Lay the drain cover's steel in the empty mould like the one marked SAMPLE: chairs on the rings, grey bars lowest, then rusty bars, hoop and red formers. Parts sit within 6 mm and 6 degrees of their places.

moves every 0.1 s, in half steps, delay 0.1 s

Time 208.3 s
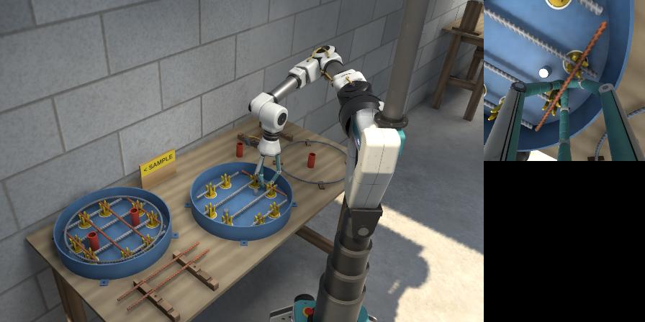C535 R526763583493599492567511574000t500495699i504503700m496503700e583666656

Rt500485501i513508500m487507500
hold
Ri507504501m491505501
Rm494503501
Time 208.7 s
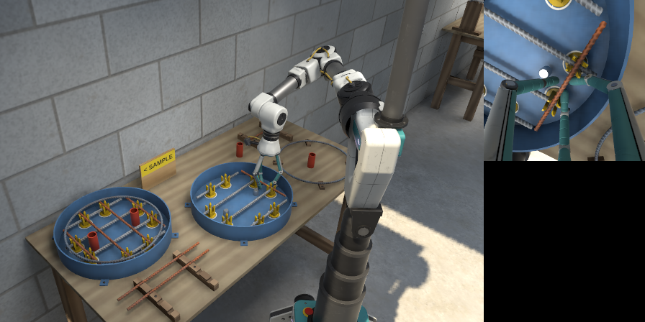C535 R526763583493599492567511574023t500481699i515509699m485509699e583666656

Rm498501500
R504496498m500499500
R506490501m501499500
R506472503m501499500
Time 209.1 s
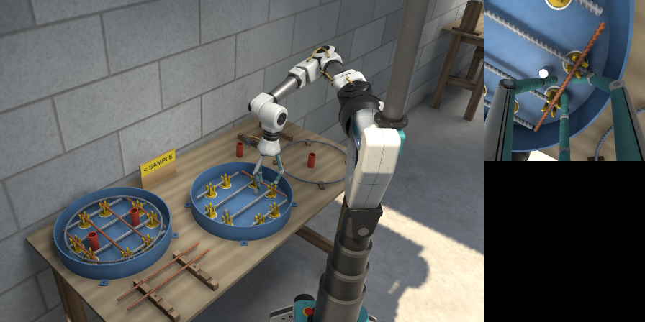C535 R526763583493599492567511574028t500480699i517510699m481511699e583666656

R504448502
R502428520502506500500
R504418551502516500500
R505424585502532498500
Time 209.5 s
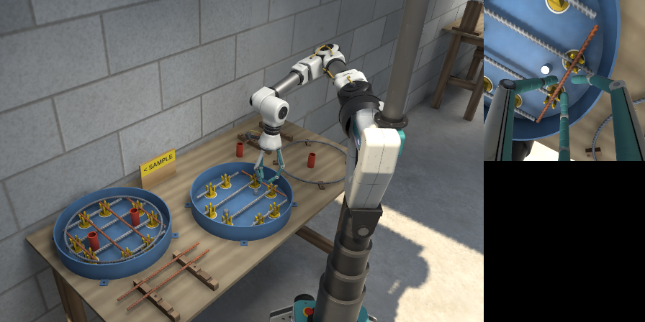C535 R526754586493599493568510572028t500480699i517510699m482510699e590662657

R507442609502548498500e611464496
R506462621502562496500
R505478623502568496500
R505486623502570496500
